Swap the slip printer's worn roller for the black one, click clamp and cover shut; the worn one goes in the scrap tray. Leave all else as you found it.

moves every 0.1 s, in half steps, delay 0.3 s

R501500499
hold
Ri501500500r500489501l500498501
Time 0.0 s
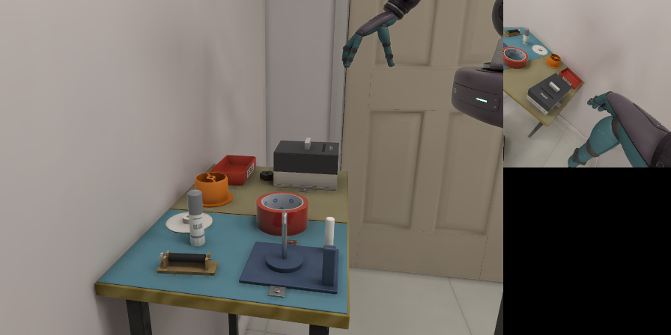C519 R583525531500600500400500508096t515488623i521606624m504606625r487607622l472604602e609416466

Ri502500500m501500500r500458494l502476507
Rm502500500r502436467l506446496
Rm502500500r503448447l507438468
Ri501500500r502475456l504461454
Rr501496478l502488462
hold
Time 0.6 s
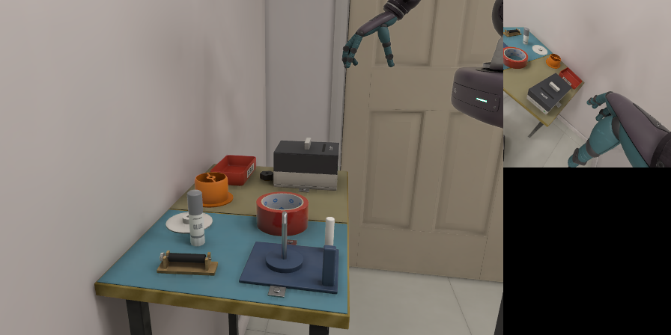C519 R583525531500600500400500508096t515488623i523605624m505606625r488551604l476564606e609416466

Rt500501500i500499500m500499500r500501495l501500494
R495502494t500512501i500485501m500488500
R484510488500502500500i500485501
R464522476t500515501i500487500m500488500
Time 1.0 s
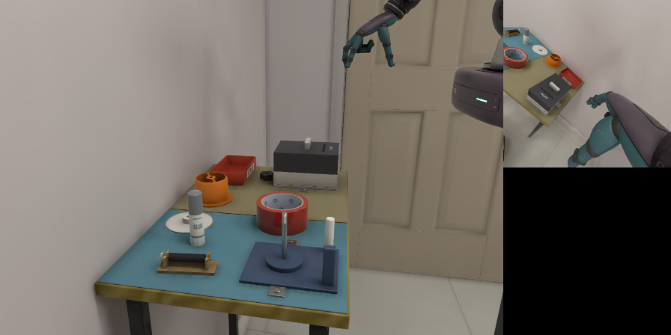C519 R583525531500600500400500508096t515488623i524605624m506606625r490539570l479539561e609416466

R444536465500504500500t500513500i500489500m500488500
R426548454500506500500t500514500i500488500m500488500
R412558445500506500500t500512500i500490500m500488500
R404562439500508500500t500505500i500495500m500495500
